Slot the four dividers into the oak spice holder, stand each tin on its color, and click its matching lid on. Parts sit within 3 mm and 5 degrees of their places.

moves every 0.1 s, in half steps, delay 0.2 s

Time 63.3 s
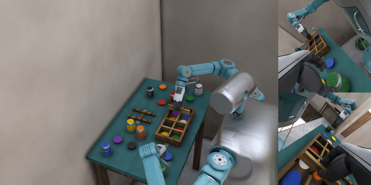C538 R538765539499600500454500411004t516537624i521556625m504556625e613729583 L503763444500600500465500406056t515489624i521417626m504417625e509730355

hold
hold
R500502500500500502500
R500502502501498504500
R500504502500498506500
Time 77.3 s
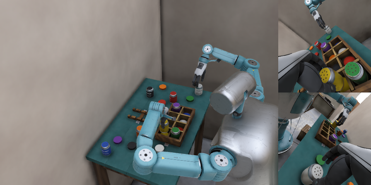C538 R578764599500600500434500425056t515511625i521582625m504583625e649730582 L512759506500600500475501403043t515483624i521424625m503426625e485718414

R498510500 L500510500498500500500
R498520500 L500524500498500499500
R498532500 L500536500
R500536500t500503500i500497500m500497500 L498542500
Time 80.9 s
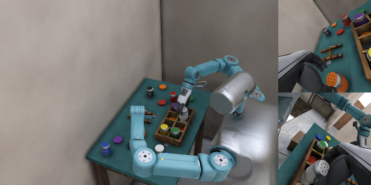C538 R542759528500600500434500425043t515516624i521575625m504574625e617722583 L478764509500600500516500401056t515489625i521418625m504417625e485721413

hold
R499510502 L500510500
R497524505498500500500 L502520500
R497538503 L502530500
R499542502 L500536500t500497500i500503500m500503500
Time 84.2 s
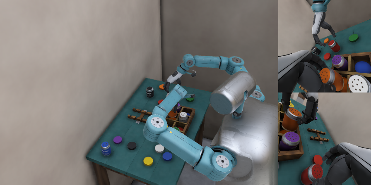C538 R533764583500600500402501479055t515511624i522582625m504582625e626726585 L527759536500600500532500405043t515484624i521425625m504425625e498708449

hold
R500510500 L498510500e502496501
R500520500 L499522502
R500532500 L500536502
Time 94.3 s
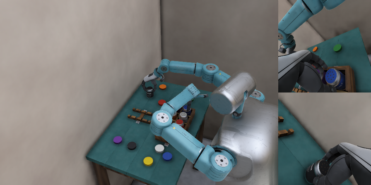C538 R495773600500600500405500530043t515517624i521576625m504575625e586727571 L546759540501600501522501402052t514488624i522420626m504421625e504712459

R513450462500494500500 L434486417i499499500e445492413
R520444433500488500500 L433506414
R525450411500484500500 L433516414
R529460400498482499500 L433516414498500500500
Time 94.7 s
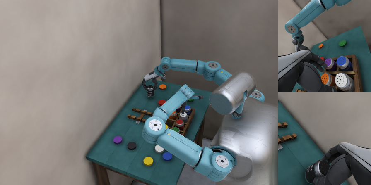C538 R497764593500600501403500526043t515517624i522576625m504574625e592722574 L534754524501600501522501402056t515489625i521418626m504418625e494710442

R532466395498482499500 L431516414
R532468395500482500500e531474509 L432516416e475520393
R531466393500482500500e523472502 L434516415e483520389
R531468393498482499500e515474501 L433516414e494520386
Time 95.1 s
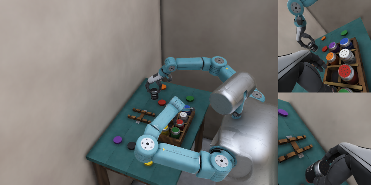C538 R504757572500600501401499514043t515517624i522576625m504574625e599717577 L520758506501600501522501402056t515489625i521418626m504418625e486715419

R531468393498482499500e508478498 L433518414498500500500e501528386
R531468393498482499500e503476495 L433518414e511526388
R532468395500482498500e498476492 L433516414
R529470394500482500500e491474488 L433516414
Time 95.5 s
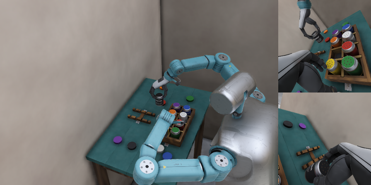C538 R510751550500600500400500501043t515517624i522576625m504574625e602712577 L506761488501600501522500402056t515489625i521418626m504418625e486721395

R531480393500482500500e489478488 L434522415
R530496398498482500500e485484487 L435528419499500502500
R523532420498486499500 L443544430
R515560445500490498500 L456556447
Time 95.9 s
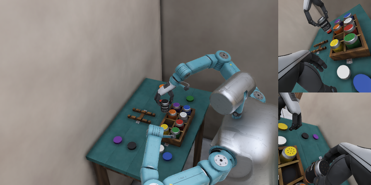C538 R517747528499600501401499488043t515517624i522576625m504574625e600707574 L493766470500600501522500402056t515489625i521418626m504418625e494726374

R508562473 L474554469
R503544489 L488540486
R501524498 L499520496
L500508500
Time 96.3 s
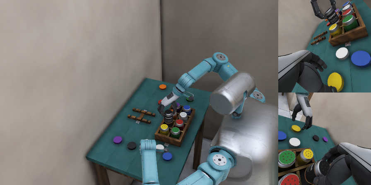C538 R519758521500600500401500484043t515517624i522576625m504574625e597711575 L487776463500600500521500402056t515489625i521418626m504418625e498731367

hold
L500500500
hold
R500504502 L500506500
R500514502500498502500 L502520500
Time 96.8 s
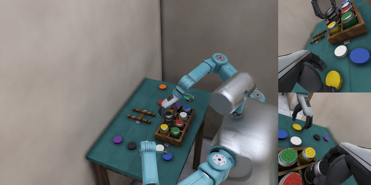C538 R519759521500600500401500484043t515517624i522576625m504574625e597712575 L487777462500600500521500402056t515489625i521418626m504418625e498731367

R500528502 L502532500t500495500i500504500m500505500
R500538500500500502500 L500532500
R498540500e496514501 L500524500t500495500i500505500m500505500
R500532500 L500512500t500496500i500506500m500505500
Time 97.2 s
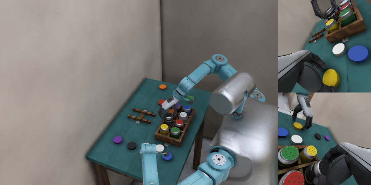C538 R519764521499600501401499483043t515517624i522576625m504574625e597715576 L487782462500600500522500402050t515486625i521421626m504421625e498732367

R500522500t501507500i499495500m500498500 Lt500501500i500501500m500505500
R500514500t501500500i500499500m500499500 Lt500498500i500502500m500501500
Rt500499500i500501500m500501500 Lt500492499i500504499
Rt500499500i500502500m500502500 Lt501486498i500508498m500501499
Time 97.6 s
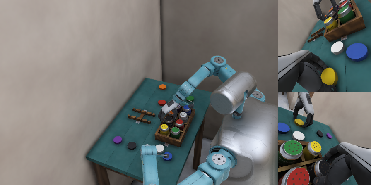C538 R519770521499600501401499483044t515516624i521576625m504575625e597717576 L487784463500600500522500402047t515486625i521423626m504425626e498732367

R500492500t500498500i500502500m500503500 Lt501485498i500508498m501503499
R500478502i500502500 Li500510499m501505499
R499458515 L500492502i500510499
R498440533500498500500m500502500 L503478503m500505499
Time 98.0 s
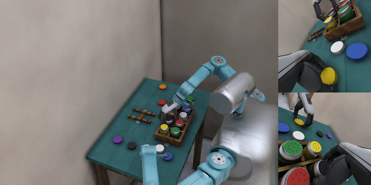C538 R519768521499600501401499483049t515514624i521578625m504577625e597716576 L487784462500600500522500402045t515484624i521423625m504424625e498732367

R496446559500496500500t500498500i500503500m500505500 L510458514
R494474584500494500500 L520440532
R490506599500492498500t500498500 L532436556
R489524606500492498500e531528517 L543444574
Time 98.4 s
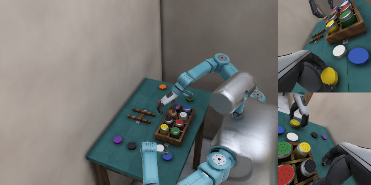C538 R518758532499600501402499481054t515512624i522581625m504581625e603715578 L489776465500600500522500402044t515484624i521424626m504425625e496730370

R491530605500492500500e528526514 L547454583e460466586
R493532603500492500500 L550460586
R492534601500492500500 L553464588
R490534601502492500500 L553466588
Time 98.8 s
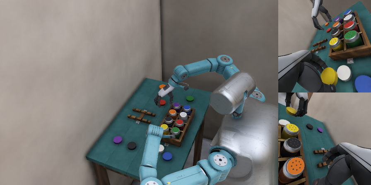C538 R516763551500600500403500476055t515511624i522582625m504582625e607719581 L497767480500600500522500402044t515484624i521424626m504425625e490726382

R491536597502492500500 L550470586
R493540588500492502500 L549478583
R496542567 L539492567e501484578
R497536538502498500500 L525508541e504490549
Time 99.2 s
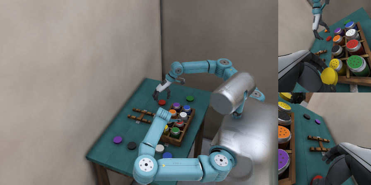C538 R514771574500600499405500469055t515511624i522582625m504582625e608728582 L509760500500600500522500402044t515484624i521424626m504425625e485719409

R498522515502498500500 L511514518
R499510504 L503508505
L500502502
hold
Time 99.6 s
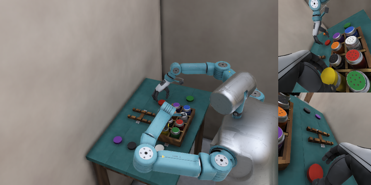C538 R514777579500600500405500468055t515511624i522582625m504582625e607731581 L512761506500600500522500402044t515484624i521424626m504425625e485718416

Lt502486498
hold
hold
R498514500 L500508500501500498500
R498528500t500504500i500497500m500497500 L498514499503500497500
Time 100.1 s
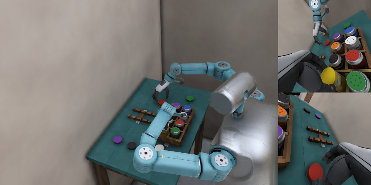C538 R514777579500600500405500468055t515511624i522582625m504582625e607731581 L512761506500600500522500402044t516484624i521424626m504425625e485718416

R500536498t500506500i500495500m500495500 L498518499503500497500
R500532500 L498516499
R500520500t500505500i500495500m500495500 L500510500
Rt500499500i499500500m500495500 L500506500t501489499i499507499m500503499
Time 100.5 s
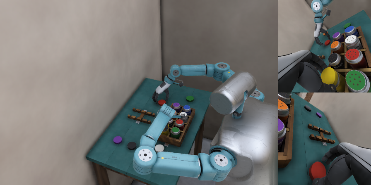C538 R514781579500600500405500468050t515514624i521579625m504580625e606733581 L512763506501600502522501402044t516484624i521424626m504425625e485720415

Rm500495500 L500506500t500496500i500502500m500501500
Rt500503500i500498500m501500500 Lt500501500i500499500m500499500
Rt501510499i500494500m500500499 Lt500501500i500499500m500498500
Rt501516498i500491499m500499499 L500498500t500502500i500498500m500498500
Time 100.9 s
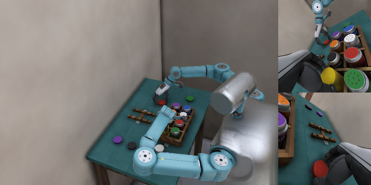C538 R514784579500600500405500468047t515514624i521578625m504575625e606734581 L512765506502600502521502402045t516484625i521423626m504425625e485721415

Rt501514498m500497499 L500484500t500502500i500498500m500498500
Rt501514498i500490498m500495499 L500468506i500498500m500498500
L494470526507500504500m500498500
L489482546514500507500t500499500m500498500
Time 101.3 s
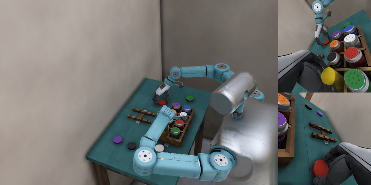C538 R514784579500600500405500468044t515517624i521577626m504576625e606734581 L512763506502600502522501402050t516487625i521421626m504422625e485720415

L488500542514500505500
L494512524509500502500
L498520509t499500500
L500524502
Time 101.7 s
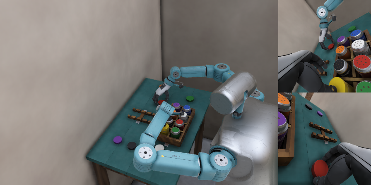C538 R514784579500600500405500468044t515517624i522577625m504575625e606734581 L509760514498600509521509403051t516487625i521420626m504420625e485721419

L500530500
R499498502 L498538500
R498486500e500486502
R498466499 L498536499500500502500e497512497
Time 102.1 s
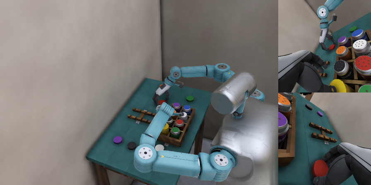C538 R514784579500600500405500468044t515517624i522577625m504575625e606734581 L510761514498599510521510403051t514487624i521420626m504420625e485722419

R500440492 L498530499t501499501
R504420483 L498524499
R511416460 L496520499t502499501
R518424438 L496512499
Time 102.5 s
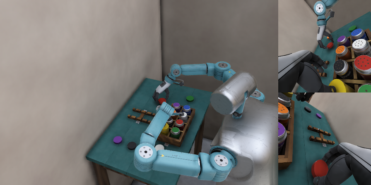C538 R514777578500600500405500468044t515517624i522577625m504575625e607730581 L510762514498600509521509403051t514487624i521420626m504420625e485721420

R522448416e525464502 L498496499
R528472404e521470501 L495478497
R532490395e516476500 L479460489502500501500
R534494395 L457456478500500500500t499503500i500498500m500497500
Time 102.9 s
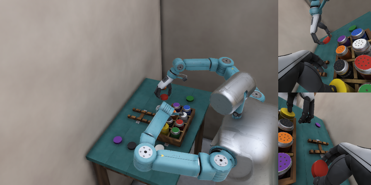C538 R518761564500600500405500468044t515517624i522577625m504575625e612721582 L509761514498600509521509403051t516486625i521420626m504420625e485720419

R532498395 L432488465498500499500
R530498396 L413524458496500499500m500498500
R531498393 L406548453493500498500
R532498395 L406550453493500498500
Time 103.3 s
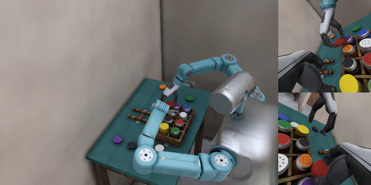C538 R525760542500600501405500468044t515517624i522577625m504575625e612718582 L499756509498600508521508403055t515488625i521418626m504418625e485721410

R529500402e470474487 L408550455494500500500e502524456
R525502411 L408550455494500500500e502520460
R520506433 L413550456494498500500e502520468
R513510460 L422548460
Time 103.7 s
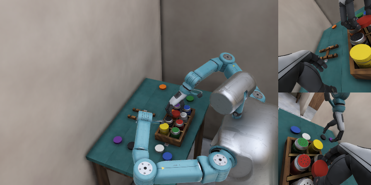C538 R532760521499600501405500468044t515517624i522577625m504575625e607713579 L480766499500600504521504402055t515488625i521418626m504418625e485727400

R506508482 L443540471496500501500
L465530484
L486516493498500500500
hold
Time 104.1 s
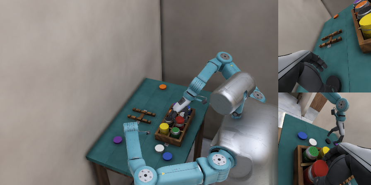C538 R534761513499600500405500468044t515517624i522577625m504575625e604712578 L466775491500600501521501402055t515488625i521418626m504418625e485731397

L500500500
hold
hold
R499508502 L500514500
R499514504501500498500 L500530500t500497500i500503500m500503500
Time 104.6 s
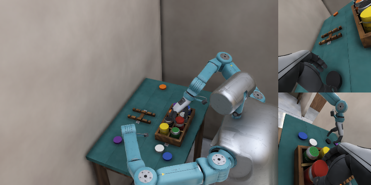C538 R534761513500600500405500468044t515517624i522577625m504575625e604712578 L464777490500600500522500402055t515488625i521418626m504418625e485731397

R499518504 L500536500t500495500i500505500m500505500
R499516502 L500532500m500505500
R500512500 L500520500t500496500i500505500m500505500
R500506498t501511499i499493499m501498500 Lt500501500i500501500m500505500
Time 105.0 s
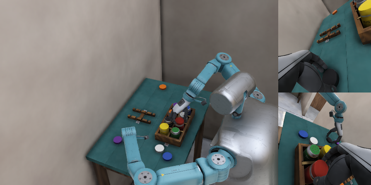C538 R534764514501600501405501468044t515517624i522577625m504575625e604713578 L464782490500600500522500402049t515485625i521421626m504421625e485733397

R500504498t500504500i500498500m500499500 Lm500502500
R500504500t500499500i500501500m500501500 Lt500495499i500503499
Rt500499500i500501500 Lt501488498i499507499m500501499
R500498500t500498500i500502500m500502500 Lt501485498i499509499m500502499
